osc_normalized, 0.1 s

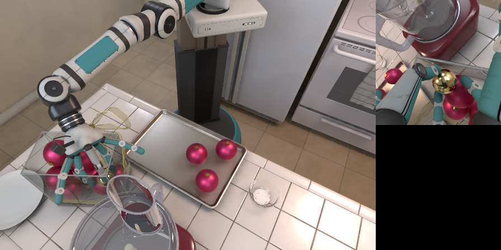R 738 -500 1118, 70 30 -65, -56 -33 -76, 59, tips 0 -6 145, 111 -36 129, 30 41 146, -33 45 147, -111 -36 129. Camera 1074 -345 1710, -60 13 -79, 23 97 -1

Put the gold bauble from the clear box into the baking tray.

[0.000, 0.000, 0.000, 0.000, 0.000, 0.000, 0.36, 0.000, 0.010, -0.007, 0.000, 0.000, 0.000, -0.013, -0.023, 0.000, 0.009, -0.008, 0.000, 0.000, 0.000, 0.000]
